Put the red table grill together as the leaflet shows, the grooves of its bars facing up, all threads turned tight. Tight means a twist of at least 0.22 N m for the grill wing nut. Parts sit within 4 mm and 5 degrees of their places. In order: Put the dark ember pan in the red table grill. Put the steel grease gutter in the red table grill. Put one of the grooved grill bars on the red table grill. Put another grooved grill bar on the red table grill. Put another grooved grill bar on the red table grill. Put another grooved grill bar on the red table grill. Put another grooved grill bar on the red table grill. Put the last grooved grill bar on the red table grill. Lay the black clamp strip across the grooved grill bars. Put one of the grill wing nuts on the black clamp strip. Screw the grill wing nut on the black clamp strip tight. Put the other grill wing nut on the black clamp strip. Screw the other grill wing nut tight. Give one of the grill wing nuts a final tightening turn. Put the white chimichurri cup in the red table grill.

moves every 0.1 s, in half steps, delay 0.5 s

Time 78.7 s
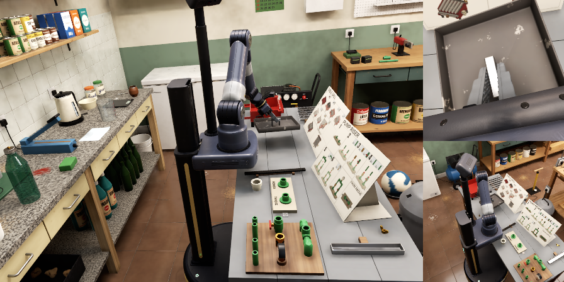C526 R577690684561579499506494400014e529566653

R480464551514466502500
R477468551512466503500
R475472547508466504500
R473476544505466504500
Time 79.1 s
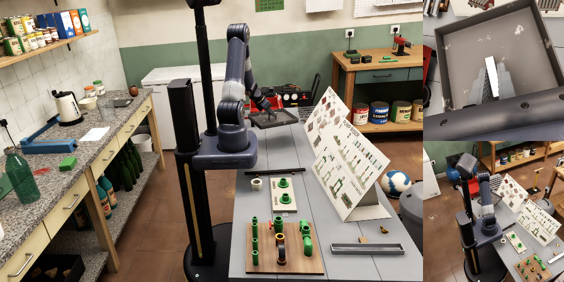C526 R573682689557580522531504405014e526559642

R473480541505466504500
R476488532502472503500
R483492524501476502500
R484494522501478502500
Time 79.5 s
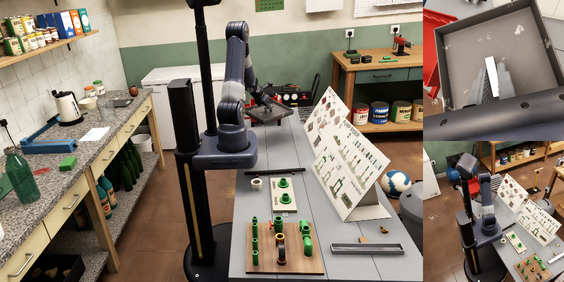C526 R569675700546578543554514417014e525556636

R485496528500476503500
R486502539495470503500
R496508552492468503500
R508512566493466500500
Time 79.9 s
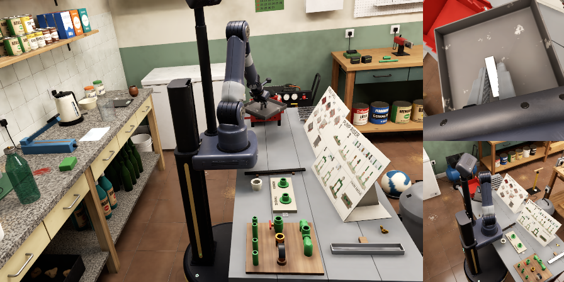C526 R563672709531578555572518433014e525556635

R520514576495468496500
R532516586497472495500
R541514589500478493500
R548510588503482490500
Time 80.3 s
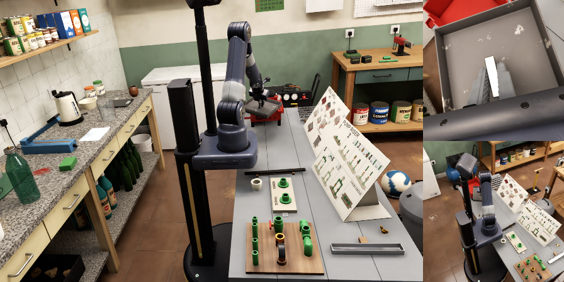C526 R560673717518579559584518449014e528557638

R551506589506484491500
R555504591507488490500
R558502591509490489500
R560498590510492486500
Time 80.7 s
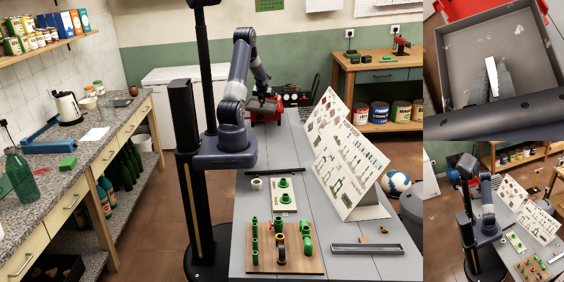C526 R564678733504583556594515471014e535566650

R550494577509494489500
R537490559509494491500
R524488537507498493500
R510488515507500495500
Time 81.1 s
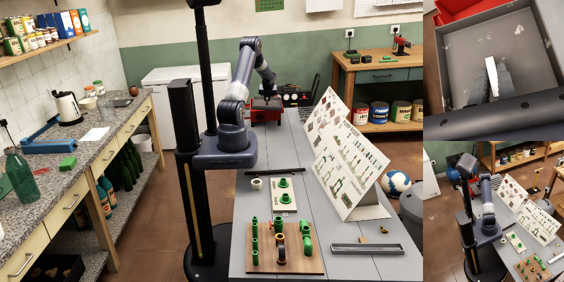C526 R575682753503581558598509483014e542580662

hold
hold
hold
hold
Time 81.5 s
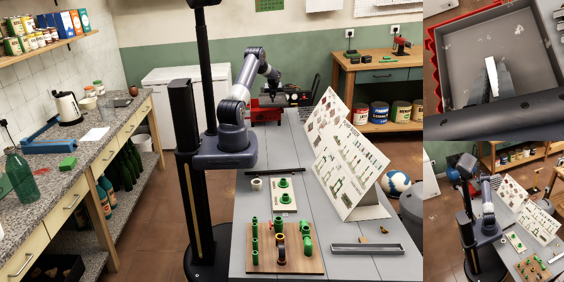C526 R586683770505578562599502490014e547594670

R499490498
R499488498
hold
hold
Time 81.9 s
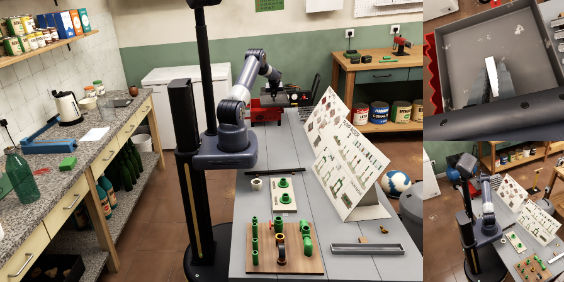C526 R587683772506577564599500490014e548595670

hold
R479494512
R460496526500500500500
R442498536
R444500538500500500500
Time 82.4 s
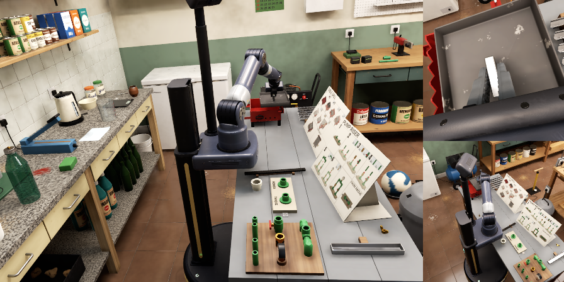C526 R587682773506577564600500490014e548595670

R455508527
R473516514
R490522503
R496526498
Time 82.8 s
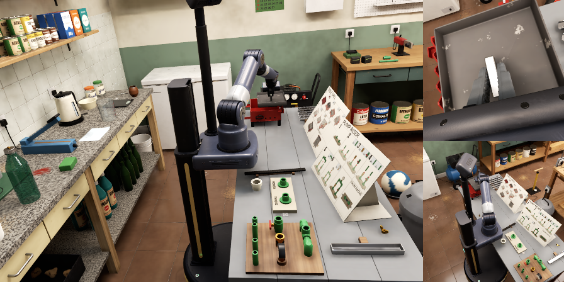C526 R582683777507577563599500490014e546596672

R500530497
R499538496
R499544496
R499548496
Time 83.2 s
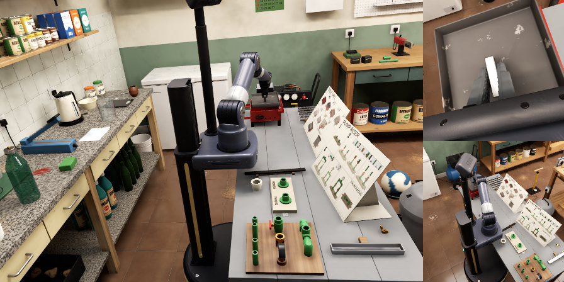C526 R574687783506577563599500490014e541600676

R499542496
R499534496
R499522496
R499512496
